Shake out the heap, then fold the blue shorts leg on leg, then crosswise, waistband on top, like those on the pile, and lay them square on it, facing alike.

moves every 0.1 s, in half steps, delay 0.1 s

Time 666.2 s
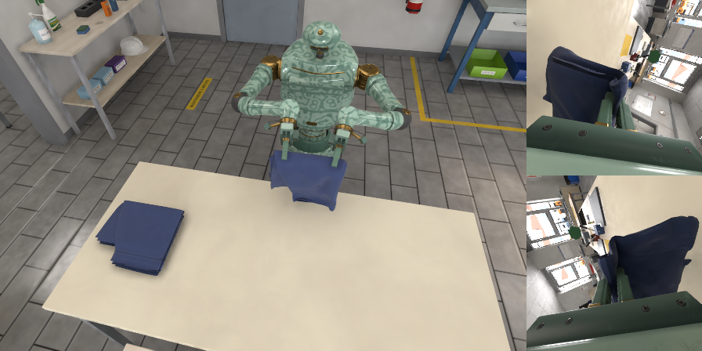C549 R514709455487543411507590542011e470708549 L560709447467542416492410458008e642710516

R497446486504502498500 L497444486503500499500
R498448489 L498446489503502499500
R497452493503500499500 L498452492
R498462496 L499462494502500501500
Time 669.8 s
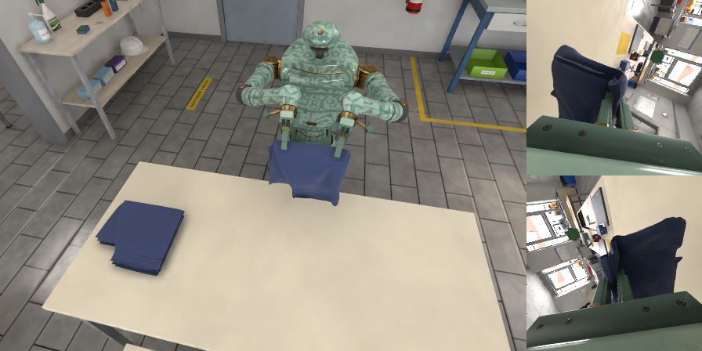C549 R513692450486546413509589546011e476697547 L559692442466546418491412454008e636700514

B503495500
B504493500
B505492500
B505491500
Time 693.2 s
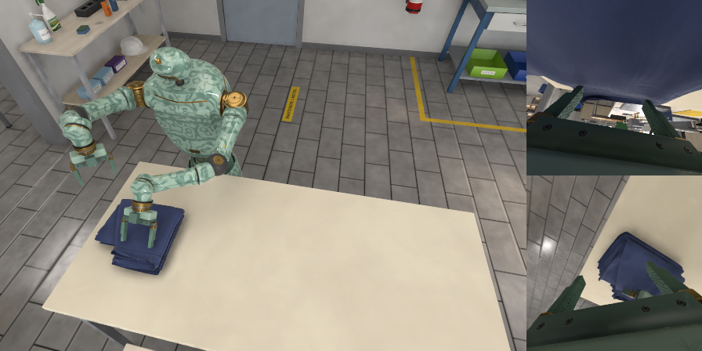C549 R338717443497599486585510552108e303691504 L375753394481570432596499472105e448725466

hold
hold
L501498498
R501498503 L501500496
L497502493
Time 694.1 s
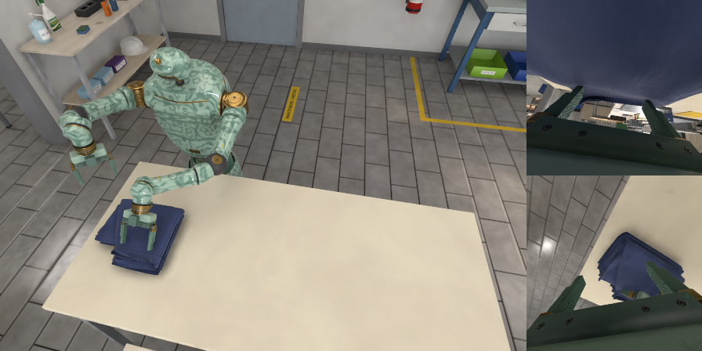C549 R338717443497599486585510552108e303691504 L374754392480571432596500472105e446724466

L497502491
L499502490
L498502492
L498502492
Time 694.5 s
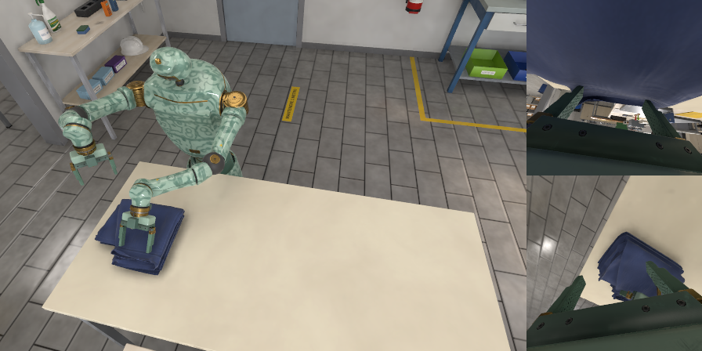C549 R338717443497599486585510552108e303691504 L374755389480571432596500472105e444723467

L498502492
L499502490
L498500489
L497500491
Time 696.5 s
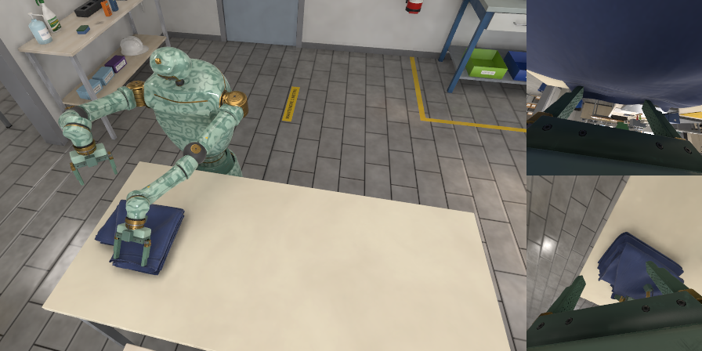C549 R338717443497599486585510552108e303691504 L371758378480570432596500472102e425715473

L504500498500498500509
L503502499
hold
hold
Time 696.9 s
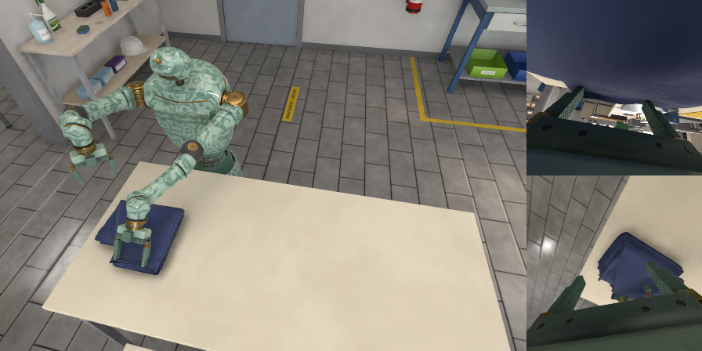C549 R339717443497599486585510552108e303691504 L371758377480570431596500472104e423713474

hold
hold
L501500503e516508494
L501500506e525514488
L501502506
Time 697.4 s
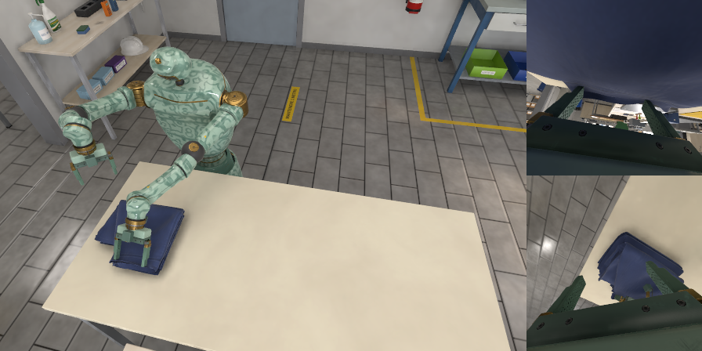C549 R338717443497599486585510552108e303691504 L371758377480570431596500472104e424714474

L502502508
L502502511
L503502509
L503502509
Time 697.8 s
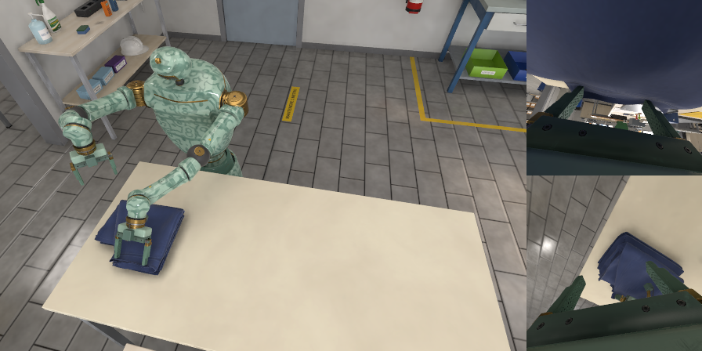C549 R338717443497599486585510552108e303691505 L371758379480570431596500472104e430717471

L502502511
L502502508
L501502506
hold
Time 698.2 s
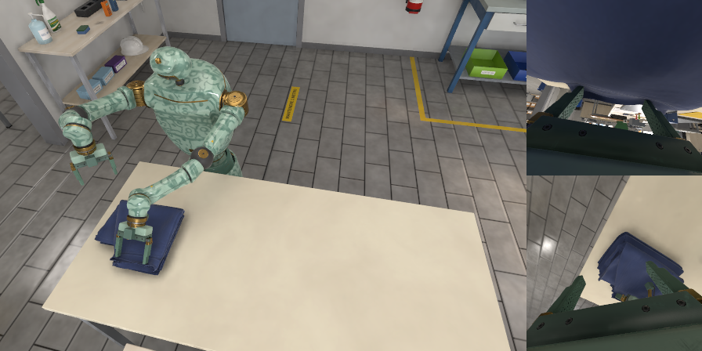C549 R339717443497599486585510552108e303691505 L372758380480570431596500472104e433719470

hold
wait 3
L501490503
L501480506
L501464506504502498500
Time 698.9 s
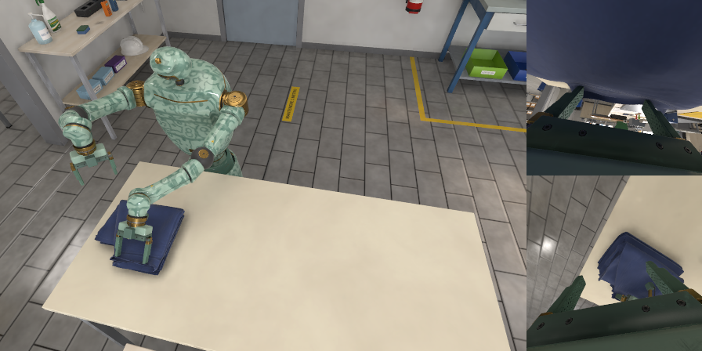C549 R338717443497599486585510552108e303691505 L372757380480570431596500472104e433719470

L503454509507502497500
L503446524509500497500
L507446536515498496500
L508450546519500493500e513472492
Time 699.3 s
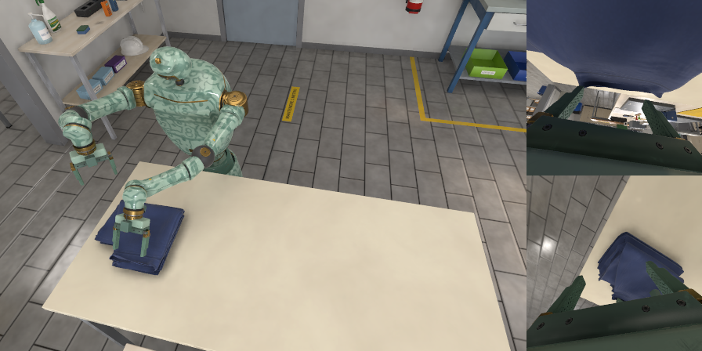C549 R338717443497599486585510552108e303691505 L372747384481574435596500472104e435715469

L509454552521500494500
L511458555523498494500
L509462559526498493500
L510464562527498492500
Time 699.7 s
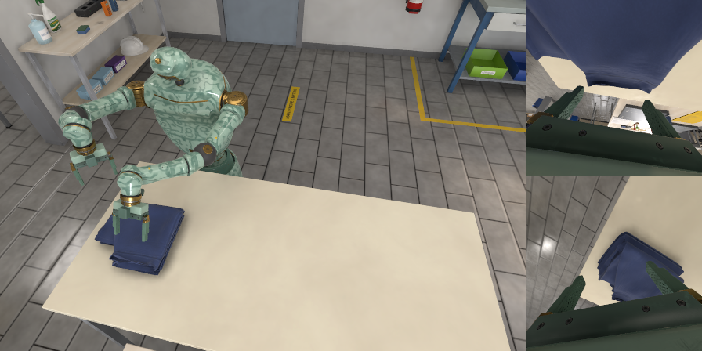C549 R339717443497599486585510552108e303691505 L375738394485584447596500472104e438711467

L510466564530496491500
L511468567529496493500
L510470572527498492500
L511476567524498492500
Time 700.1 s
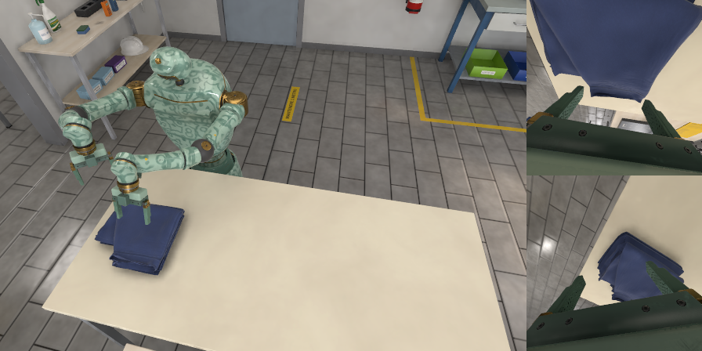C549 R338717443497599486585510552108e303691505 L376731408490593465597500474104e436706467

L509482559522498493500
L508488546518498495500
L507492533512498496500
L504496519
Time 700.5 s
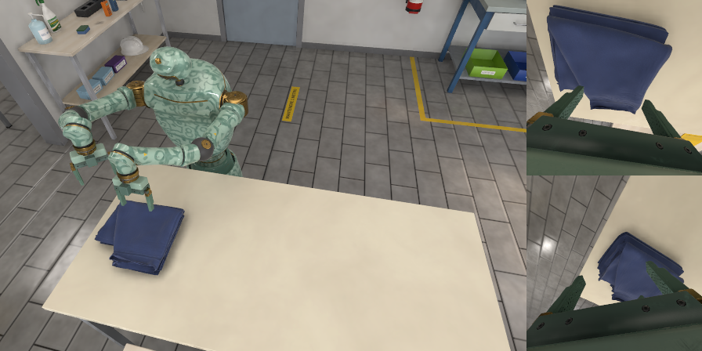C549 R338717443497599486585510552108e303691505 L378728418494597478597500475104e436704468

L502498508503500499500
L501498503
hold
L501498503
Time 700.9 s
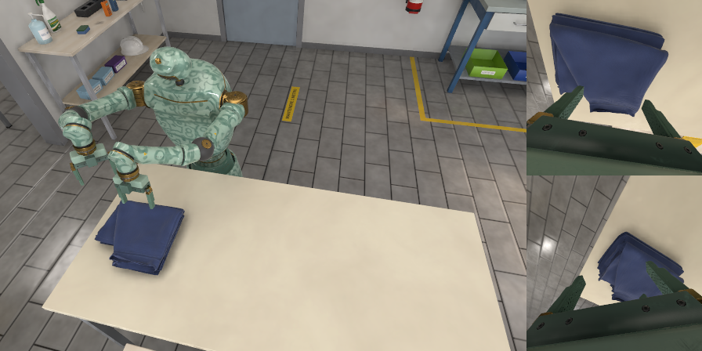C549 R338717443497599486585510552108e303691505 L378728420495598479597500475104e436704467

L507494507
L518488512503502499503
L529478517503504499500e540484486
L538472523501506498500e559472484
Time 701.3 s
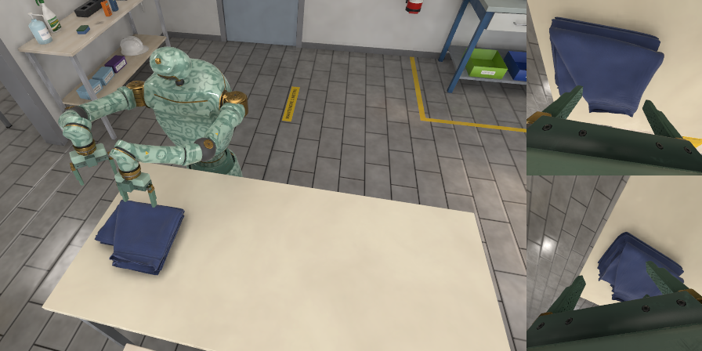C549 R338717443497599486585510552108e303691505 L380726421495598480597500474107e438704467

L543470526501506498500e565466485
L544470527504506498500e562462490
L543470529506506499500
L542470528504506498503
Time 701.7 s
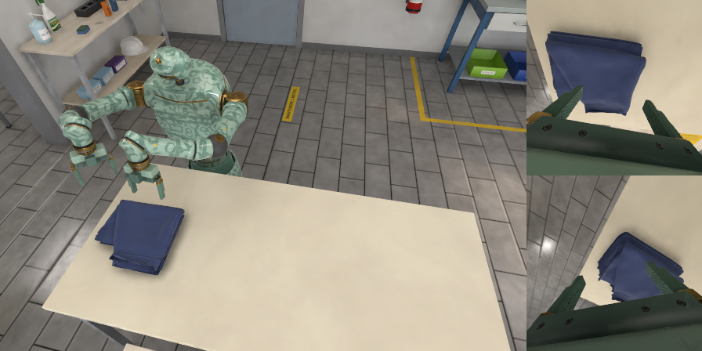C549 R339717443497599486585510552108e303691505 L390720427496598482595499469107e451697464

L535476523503506499500
L523484515503504499500
L512492508
hold
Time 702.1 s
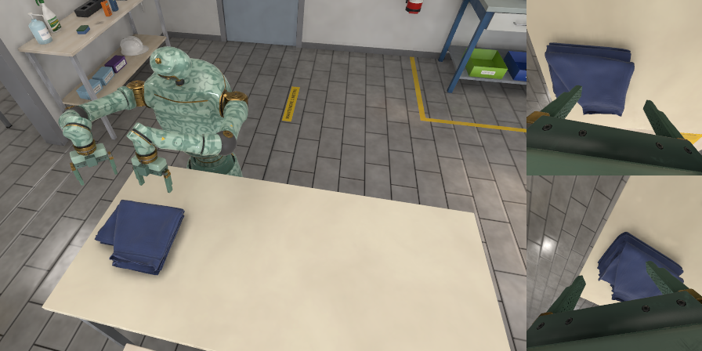C549 R339717443497599486585510552108e303691505 L396716431495599484594499466110e459693463

hold
hold
hold
hold
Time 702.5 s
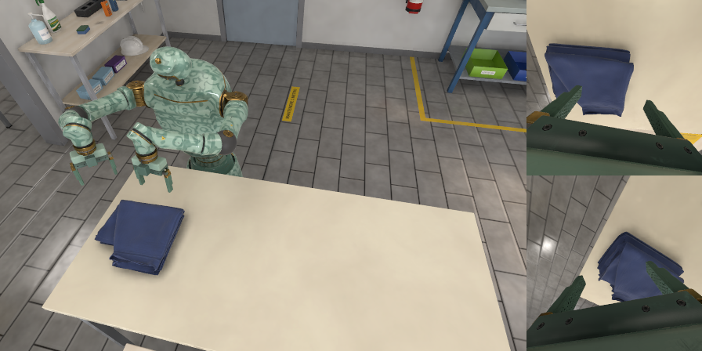C549 R339717443497599486585510552108e303691505 L396716431496599484594499466110e460692463

hold
hold
hold
hold
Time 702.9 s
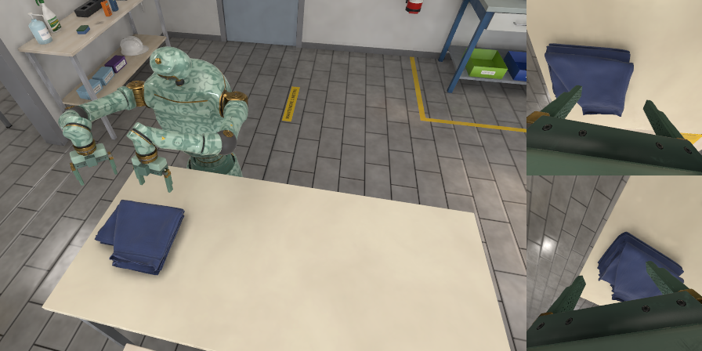C549 R338717443497599486585510552108e303691505 L396716431496599484594498466110e460692463

done
